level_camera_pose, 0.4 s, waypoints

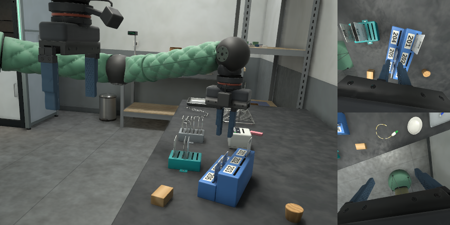R -162 105 507, 0 100 0, -25 0 -97, 110. L 165 238 765, 0 100 0, 89 0 -45, 20. Camera 392, 1 24 97, 100 -5 0
R460526377500600500475500403110 L541560441500600500589500455020

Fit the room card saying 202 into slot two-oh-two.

L542574439500600500589500455020
